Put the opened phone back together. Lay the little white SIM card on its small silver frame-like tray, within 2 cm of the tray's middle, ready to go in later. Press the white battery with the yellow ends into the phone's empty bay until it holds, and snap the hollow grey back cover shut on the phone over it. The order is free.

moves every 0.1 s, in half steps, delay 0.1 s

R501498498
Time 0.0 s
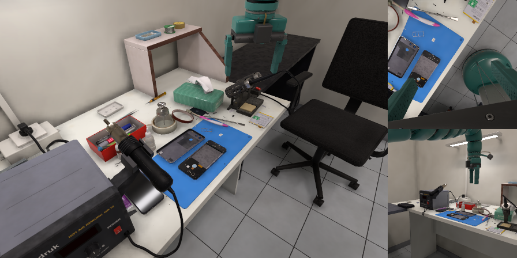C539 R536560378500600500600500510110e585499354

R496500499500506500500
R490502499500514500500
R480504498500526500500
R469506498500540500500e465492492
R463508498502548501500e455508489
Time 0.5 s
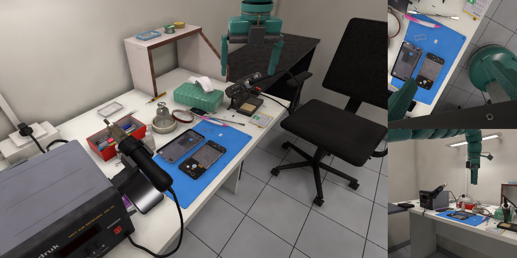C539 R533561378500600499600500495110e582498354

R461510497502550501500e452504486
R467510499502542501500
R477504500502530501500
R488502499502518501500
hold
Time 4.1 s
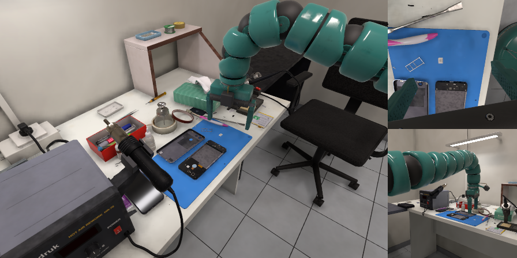C539 R525602379500600500591500458110e572534351

R500498500502498501460
R498502501502486501460
R495508503502470501460
R490516507504448501460
R486524513508426502460
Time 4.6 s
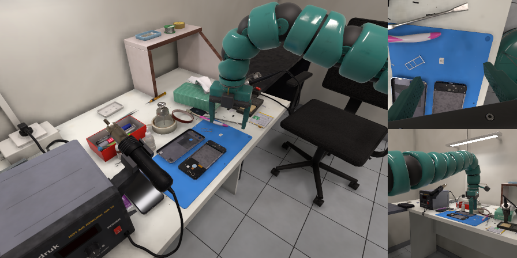C539 R524603379500600501595500468078e572535351

R484528514508414502460
R483528516508408502460
R481528515510406503471
R481530515510410503500
R485530510508426502500
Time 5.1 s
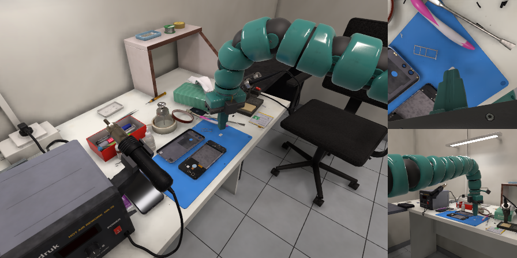C539 R520611384496600505590502544000e570540351

R490528507506446502500
R495522505504468501500
R498514501
hold
hold
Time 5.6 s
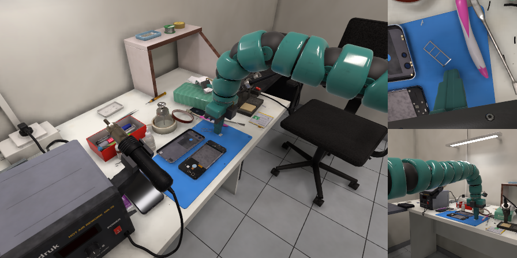C539 R518616386492599507563500577000e568545351

hold
R500510500
R500512500
R500500500500500500500
hold
hold
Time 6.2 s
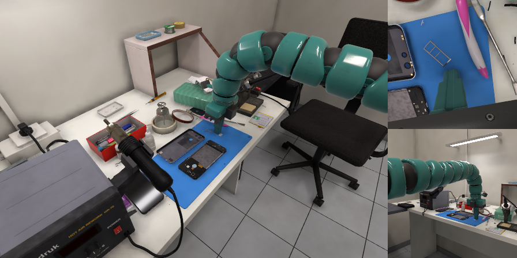C539 R518616386492600506563500578000e568545351

hold
hold
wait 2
R500502500
R500506500
R498510499
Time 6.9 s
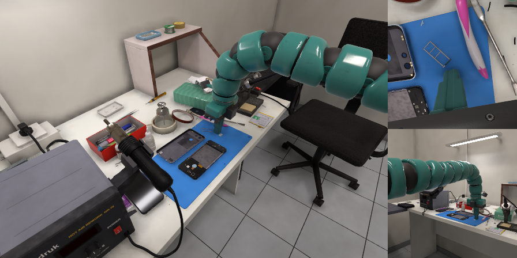C539 R518617386492599506563500578000e568544351

R500498500
hold
hold
hold
hold
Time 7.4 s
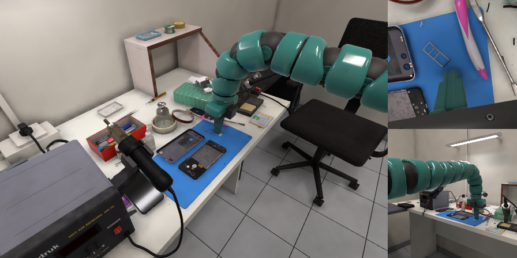C539 R518616386492599506563500577000e568544351

hold
R501500498
R501504498
R501508498
R501498498
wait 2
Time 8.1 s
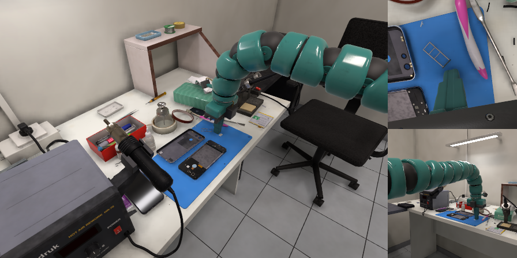C539 R517616386492599506563500577000e568544351

hold
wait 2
R501498496502500501500
R500498494
R505500491500500500500
R508500488497500497500
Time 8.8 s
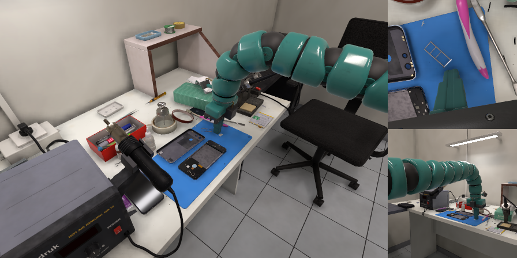C539 R517616386492599507563499577000e568544351

R513500485495500495500
R515500483493500494500
R519504483493500494500
R521502485494500492500
R521502483
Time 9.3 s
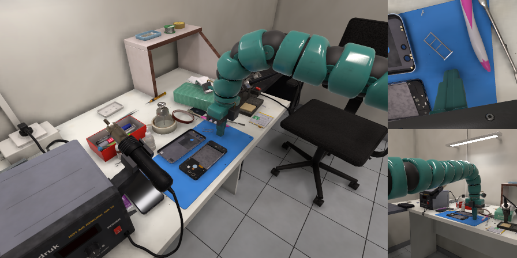C539 R521616382497600503563500577000e569543351

R519502483497500495500
R519500485
R519502485
R521502485
R521502485
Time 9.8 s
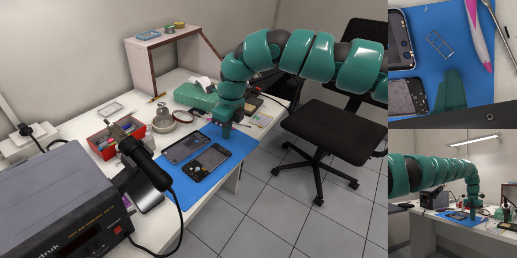C539 R525617379499600501563499578000e573542351

R519502485
R517502484
R517502484
R519502485
R518502486
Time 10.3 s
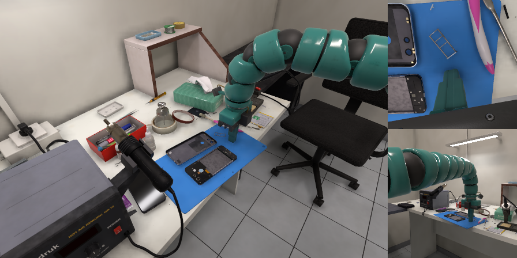C539 R530617375500600501563500577000e580540351

R516502486
R514502487
R511502491
R506502493
Re510548501
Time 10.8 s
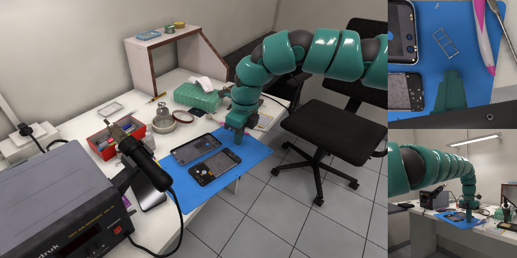C539 R533616372500600501563500577000e583540350

hold
Re508548500
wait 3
R498502501e499518504
R493502504e497524503
R490502507e490518506
R487502511
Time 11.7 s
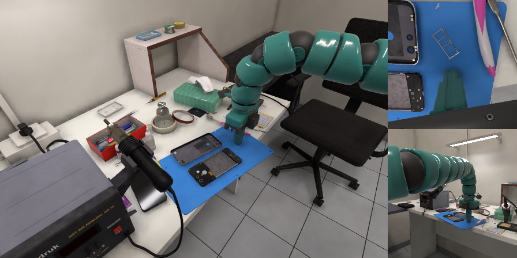C539 R533617372500600501563500577000e583543350

R482504512
R485502510
R482502512
R482502512
R480502511
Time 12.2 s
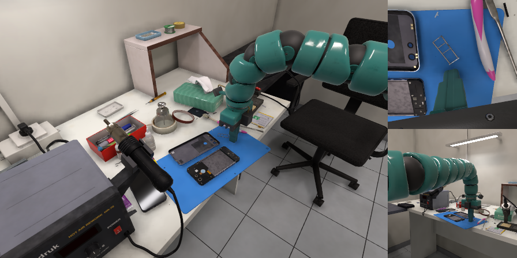C539 R529617376500600500563500578000e578543351

R480502513
R480502511
R482500512
R483502510
R486502506
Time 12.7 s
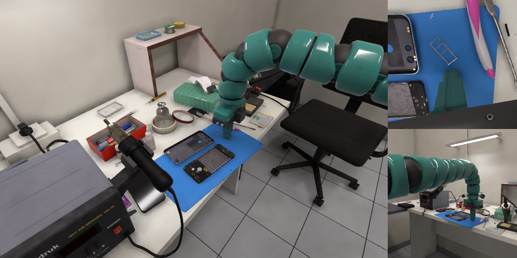C539 R525617379500600500563500577000e572543352

R491502504
hold
hold
hold
hold
R498498499
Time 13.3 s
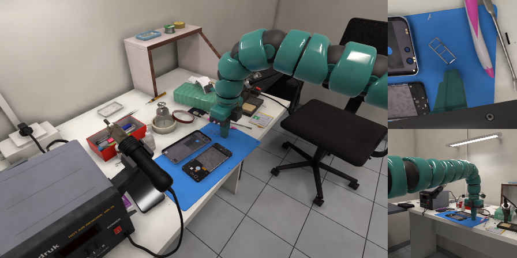C539 R523617380500600501563499578000e569543351

R498492499
R496480499
R498470499
R500472500
R502480499
hold
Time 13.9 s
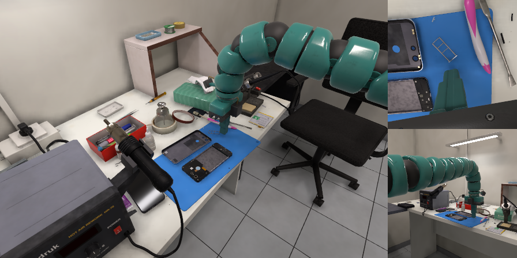C539 R522612381500600501563500577000e569540351

R502496499
hold
R501498498
hold
R501498496500500500540
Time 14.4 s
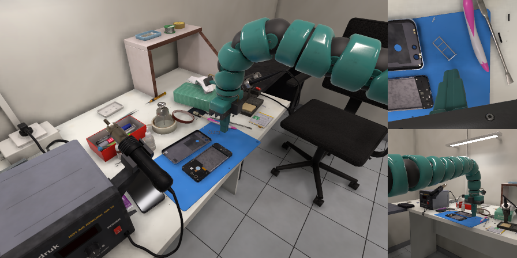C539 R522611381500600501563500577000e569540351

R501498498500500500540
R502498499500500500540
R501500498500500500540
R501500498500500500533
hold
hold
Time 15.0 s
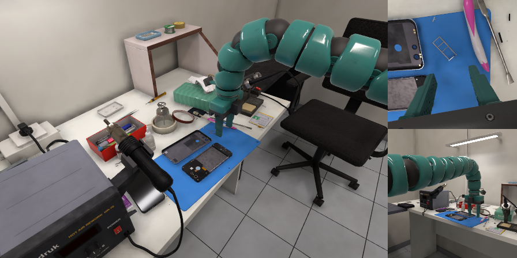C539 R522611381500600500563500577050e569540351

hold
hold
hold
R503496497
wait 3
R501494498
R504486499500502500500
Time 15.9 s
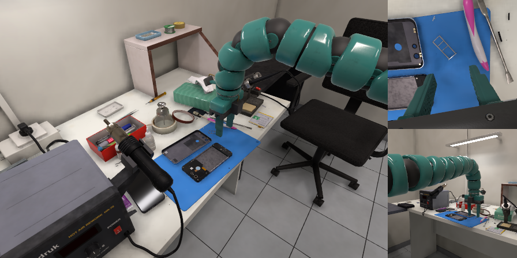C539 R523610380500600501563500577050e569539351

R515476504500504500500
R528470510502508501520
R541472516502522501500
R550476522504542501500e552494521
R557488526506564502500e554494522
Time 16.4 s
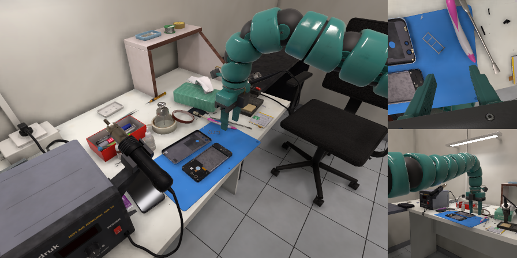C539 R528605383500600502569499572050e576538354

R561500528506578500500
R555502526508584502500
R554512522508586502500
R554508523508588500500
R553506525508590500500
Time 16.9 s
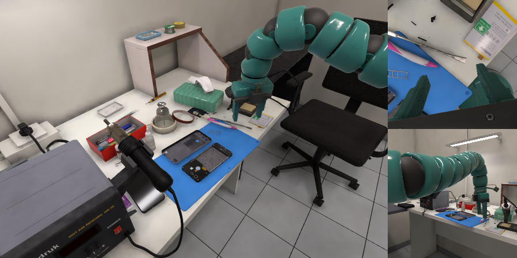C539 R543605390502600508599497511070e589541357

R550508522508586500500e534476514
R545508519508576500500
R541504516506560500500
R523502507504538501500
R510502501502518501500
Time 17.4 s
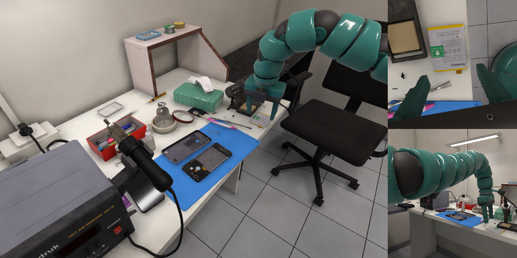C539 R555606396509599512582500443070e596541359

Re500480506
hold
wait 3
R498498499
R496498499
hold
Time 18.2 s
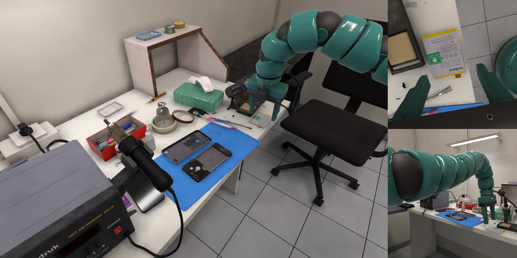C539 R557607396509599512577500437070e597542359

hold
hold
R500506500
R498514501
R496524501
R495532503
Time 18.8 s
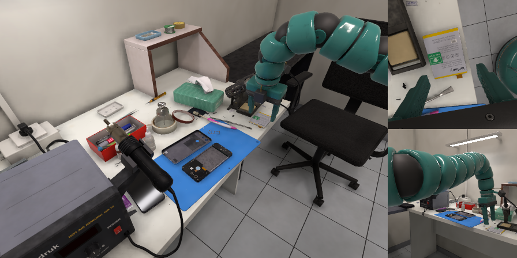C539 R556608397509599512577500437070e596542359

R497534503
R497528503
R498516501
R498508499
R501502498
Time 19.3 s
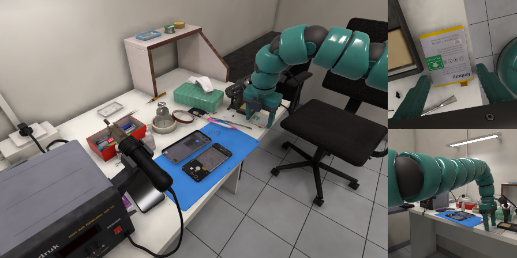C539 R555616398509599511577500437070e594546360

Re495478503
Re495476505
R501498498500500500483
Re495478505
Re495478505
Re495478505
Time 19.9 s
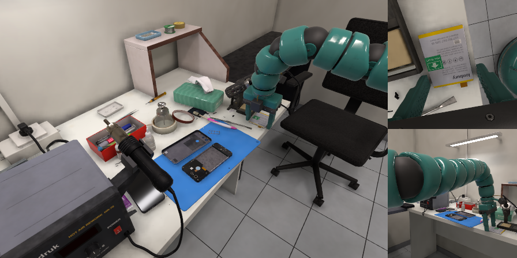C539 R555617398509599511577500437064e595546360

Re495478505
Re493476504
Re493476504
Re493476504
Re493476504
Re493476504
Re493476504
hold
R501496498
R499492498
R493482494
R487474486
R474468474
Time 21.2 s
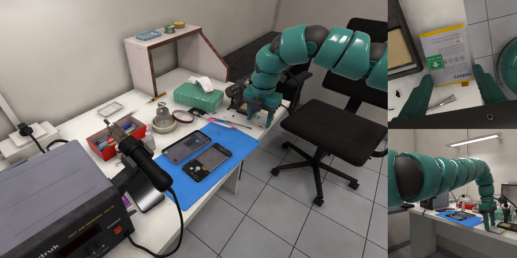C539 R555615397509599511577500437060e594545360

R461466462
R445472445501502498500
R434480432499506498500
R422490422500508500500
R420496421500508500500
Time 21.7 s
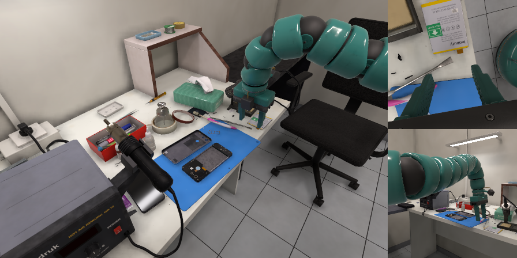C539 R543608386510599511576500435053e585542353

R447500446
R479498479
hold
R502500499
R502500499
